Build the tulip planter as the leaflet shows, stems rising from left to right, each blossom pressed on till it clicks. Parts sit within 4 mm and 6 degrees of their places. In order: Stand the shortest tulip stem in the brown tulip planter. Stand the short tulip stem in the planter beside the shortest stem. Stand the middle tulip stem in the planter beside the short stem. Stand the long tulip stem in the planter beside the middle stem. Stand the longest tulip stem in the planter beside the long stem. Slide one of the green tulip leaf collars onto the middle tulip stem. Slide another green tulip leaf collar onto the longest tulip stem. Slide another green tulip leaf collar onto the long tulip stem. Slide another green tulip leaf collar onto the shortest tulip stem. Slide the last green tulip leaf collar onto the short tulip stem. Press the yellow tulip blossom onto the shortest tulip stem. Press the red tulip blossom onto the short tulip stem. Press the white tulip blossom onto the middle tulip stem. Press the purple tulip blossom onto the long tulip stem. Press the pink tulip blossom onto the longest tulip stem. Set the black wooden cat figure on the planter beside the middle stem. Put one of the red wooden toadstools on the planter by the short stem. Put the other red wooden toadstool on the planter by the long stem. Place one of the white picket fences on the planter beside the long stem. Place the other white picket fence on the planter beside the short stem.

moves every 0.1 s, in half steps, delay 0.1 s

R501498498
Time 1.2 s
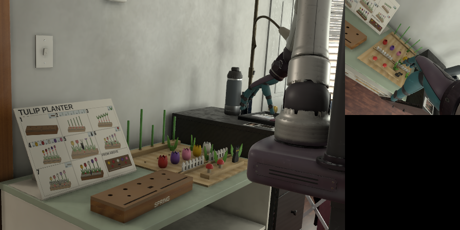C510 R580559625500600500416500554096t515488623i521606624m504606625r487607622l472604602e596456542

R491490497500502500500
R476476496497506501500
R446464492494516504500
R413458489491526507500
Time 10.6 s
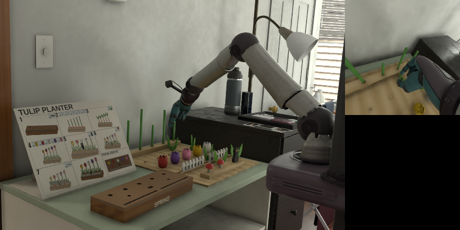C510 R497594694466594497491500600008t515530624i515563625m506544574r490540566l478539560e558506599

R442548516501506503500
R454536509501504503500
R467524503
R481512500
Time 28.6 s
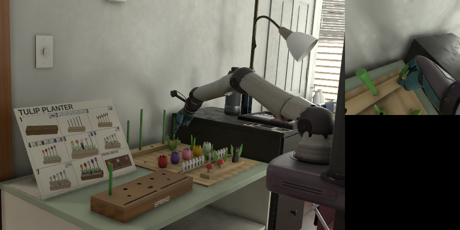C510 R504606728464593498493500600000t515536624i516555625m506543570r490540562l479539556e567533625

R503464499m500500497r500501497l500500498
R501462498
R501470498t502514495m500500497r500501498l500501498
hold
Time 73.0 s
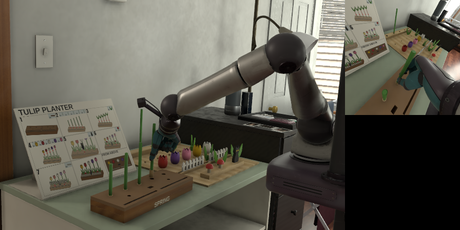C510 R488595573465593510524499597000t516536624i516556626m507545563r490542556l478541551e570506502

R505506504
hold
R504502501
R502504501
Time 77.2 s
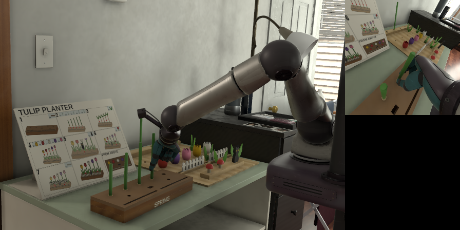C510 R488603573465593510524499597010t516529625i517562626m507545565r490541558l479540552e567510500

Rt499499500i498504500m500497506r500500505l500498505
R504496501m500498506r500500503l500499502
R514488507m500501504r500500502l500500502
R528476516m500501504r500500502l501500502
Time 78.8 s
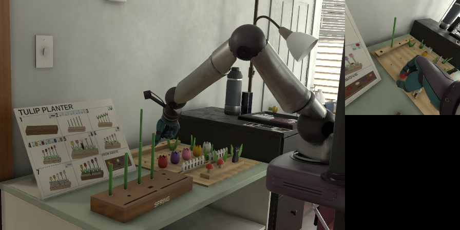C510 R487595628465594507518500598010t515529625i515565626m507544574r490540566l479539560e550500539

R479502633499496502500
R483504634499494502500
R485504633
R487506633500494500500
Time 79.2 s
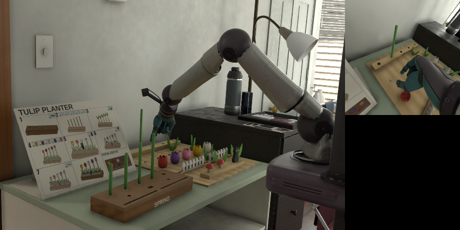C510 R483596650465593505515500599010t515529625i515565626m507544574r490540566l479539560e546503559

R485508633
R484512630500496500500
R478516611501496503500
R471520587
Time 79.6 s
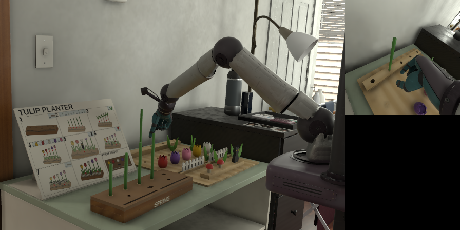C510 R479599674465594504512500599010t515529625i515565626m507544574r490540566l479539560e544510579

R471520553
R476518526
R485512507500500500500
R491506501
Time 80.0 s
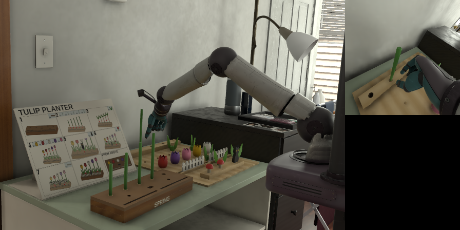C510 R475602679465593504511500599010t515529625i515565626m507544574r490540566l479539560e542517585

R496502501
hold
hold
hold
R491506501
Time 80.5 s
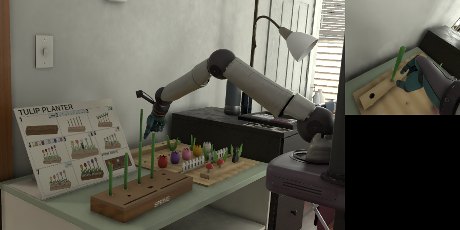C510 R474602679465593504512500599010t515529625i515565626m507544574r490540566l479539560e542518585

R480514502
R471520503
R473520503
R482514502
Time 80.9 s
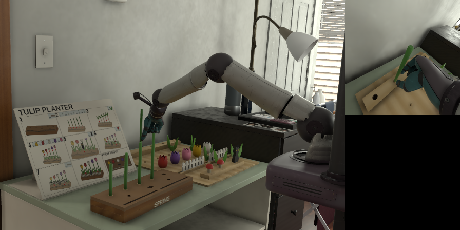C510 R470605679465594504511500599010t515529625i515565626m507544574r490540566l479539560e540522586

hold
hold
hold
Rt500506500i501493500
hold
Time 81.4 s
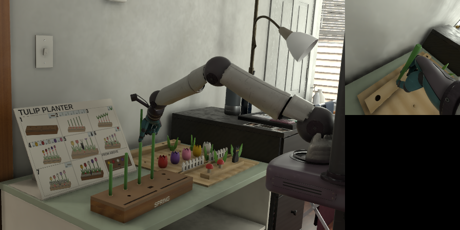C510 R469606680465593504512500599006t515532625i515562626m507544574r490540566l479539560e539524587

Rt500505500i501492500
Rt500505500i501493500
Rt500505500i501493499
Rt500504499i501494498r500500499
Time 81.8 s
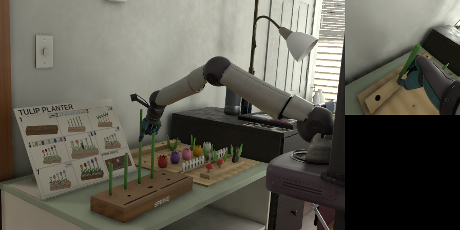C510 R469606680465593504512500599000t515535625i516557627m506544574r490540566l479539560e539524587

Rt501510496i502489495m500500497r500500498l500501498
Rt501515494i502485494r500500497l501500497
R502496501t501515494m500500497r500500497l501500497
R502486501t501515495m500500497r500500497l501500497
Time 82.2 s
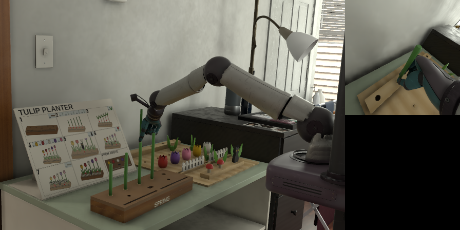C510 R469606680465593504512500599000t515536624i516556626m507544571r490540563l479539557e539524587

R502474501i503484494m500500497r500500497
R503464499m500500497r500500497l500500498
R503462499m500500497r500500497l500500498
R503470499
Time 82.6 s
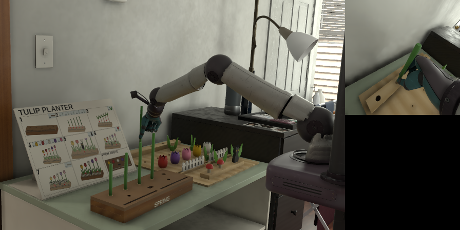C510 R469601680465593504512500599000t515536624i517555626m507544568r491540560l479539554e540521586

Rt502515495m500500497r500501497l500501498
hold
Rm500500497l500501498
Rm500501498r499501499l500501499
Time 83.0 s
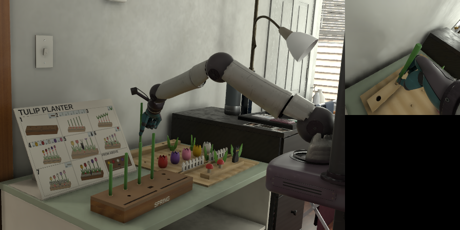C510 R469599680465593504512500599000t515536624i517555626m507544564r491541557l479541552e540521586

hold
R505492491
R513482475t503515495m500500499r500502499l500501499
R524470445500498500500
R535464413
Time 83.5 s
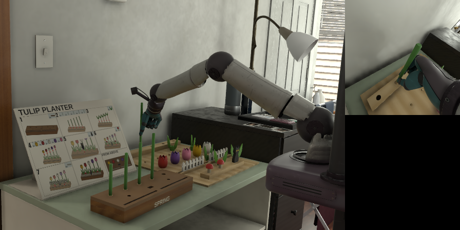C510 R470598677465593504511500599000t515536624i517555626m507545563r490542556l478542551e541517583

R546466387500498500500
R551470374500498500500
R553478368500496500500
R549486365
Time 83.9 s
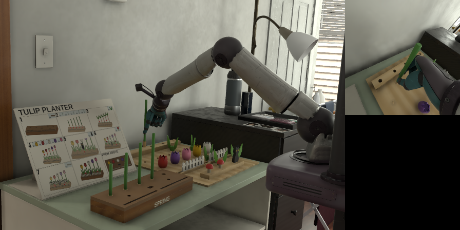C510 R477593659464593504510500599000t516536624i517555626m507545562r490543556l478542551e546504565

R548492362501496498500
R544496361
R542496362
R542498362
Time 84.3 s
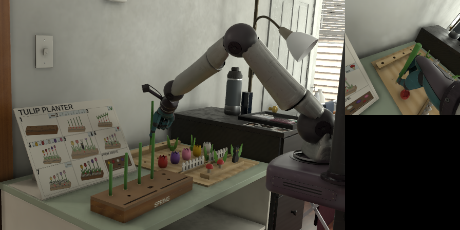C510 R485591632465593504508499600000t516536624i517555626m507545562r490543556l478542551e552497546

R540498361500498500500
R541498360
R540498361
R540500361e569494401
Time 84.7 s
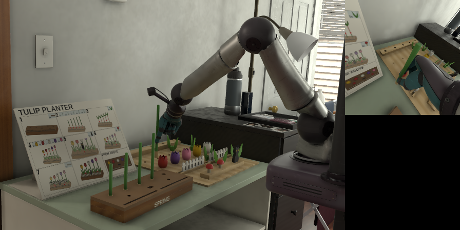C510 R492591609464593504507499600000t516536624i517555626m507545562r490543556l478542551e562494527

R539504372
R535506387
R527512418
R515518452
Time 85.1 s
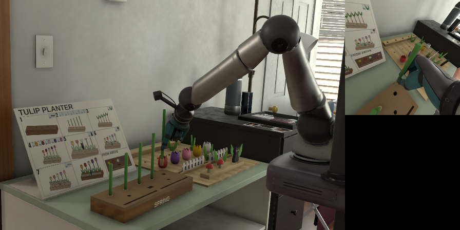C510 R497592589464593504507499600000t516536624i517555626m507545562r490543556l478542551e572495513

R507518481
R503516497
R502508501
R502504501
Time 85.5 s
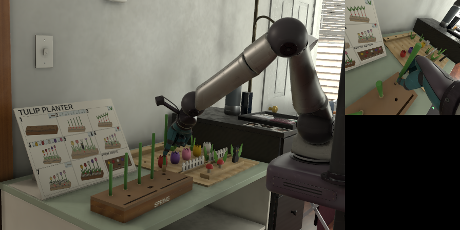C510 R498595587465594504507499600000t516536624i517555626m507545562r490543556l478542551e572496511

hold
hold
hold
R499502502
R499506502
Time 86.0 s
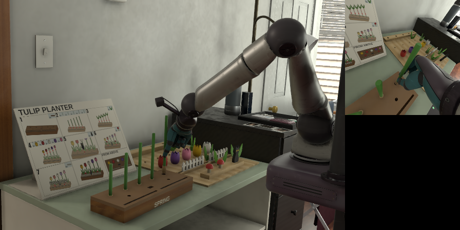C510 R498595587465594503507499600000t516536624i517555626m507545562r490543556l478542551e572496511

R499508502
R502506501
R502504501
R502504501
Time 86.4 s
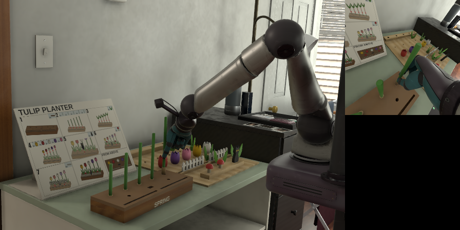C510 R498597587465594503507499600000t516536624i517555626m507545562r490543556l478542551e571497511

hold
hold
hold
Rt504515495i502485494
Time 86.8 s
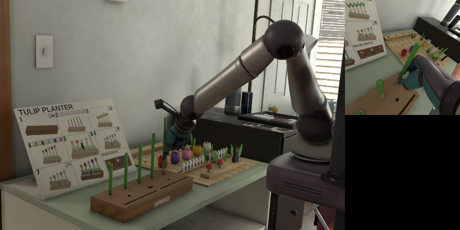C510 R497597587465594503507499600000t516536624i517555626m507545562r490543556l478542551e570497511

R504500499
R504502499
R504504499
R503506499
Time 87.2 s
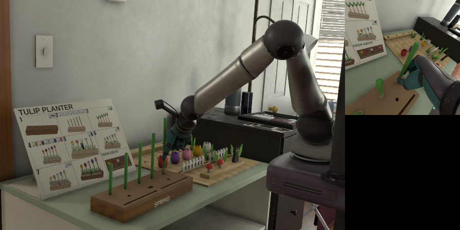C510 R498598587465594503507499600000t518536624i516555626m507545562r490543556l478542551e570498511

R502508501t500515495
R502510501
R502510501
R502512501
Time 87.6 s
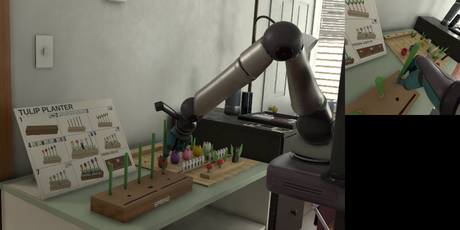C510 R498600586465594503507499600000t517536624i516555626m507545562r490543556l478542551e569499510

R502512501
R504514501
R504512499
R503512499
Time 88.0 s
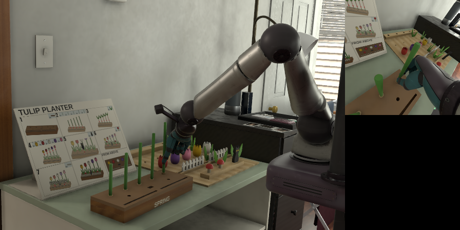C510 R498602587465594504507499600000t517536624i516555626m507545562r490543556l478542551e568500510

R502510501
hold
hold
hold
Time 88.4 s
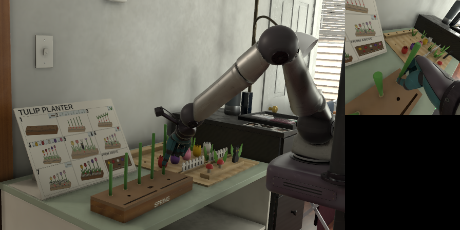C510 R498603587465594503507499600000t517536624i516555626m507545562r490543556l478542551e567501510

Rt500509497i502491497
Rt500502500i500498500
Rt500498500i500502500
Rt500496500i499503500
Rt500493500i499509499m500500502r500499501l500499501
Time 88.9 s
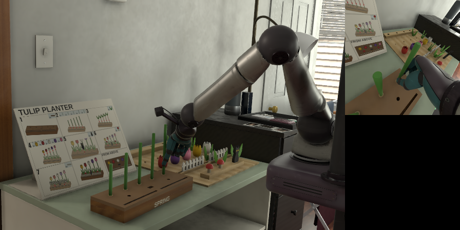C510 R498603587465594503507499600003t517533625i516557626m507545562r490543556l478542551e567501510

Rt499493500r500499502
Rt498498500m500500505r500498506l501498505
Ri500501500m500497506r500499504l501499504
R507496505500502500500m500499507l501499506
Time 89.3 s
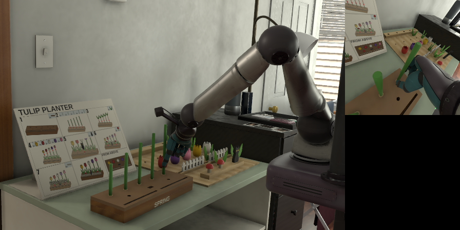C510 R498603587465594503507499600012t516528625i515565625m507544566r490541560l478540554e567501510

R524488515500506500500r500498503l500499504
R545482535500514500500t500491500i500509500m499501504r500498503l500499504
R566478561500526500500t500479500i500521500r500499503l500500502
R580480585499536502500m500500502
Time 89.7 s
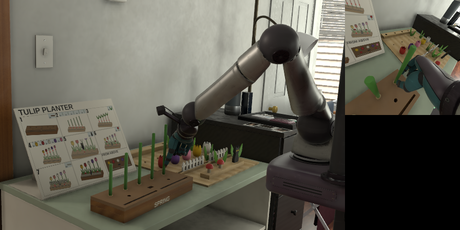C510 R504601592465594506514499599024t515520625i515574626m506543573r490539564l478539559e568499510

R585482602499542502500m500500501r500501501
R589484609500546500500r500501501
R588486611500546500500r500501501e467496546
R588486611500546500500
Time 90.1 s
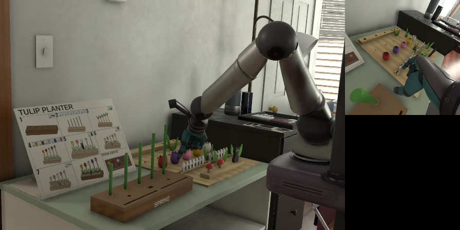C510 R516598607467593513535499594041t515508625i515585625m506543574r490540565l478539560e565498516

R588486611500546500500r500500501
R588486611500546500500
R586488611500546500500
R588488611500544500500
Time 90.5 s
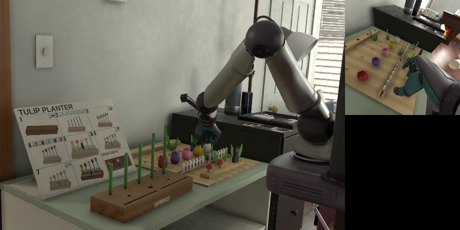C510 R531596626471593521559500581041t515508625i515585625m506543574r490540566l478539560e558498526

R588490611500542500500
R588492611500540500500
R588496611500536500500
R590500612502532501500
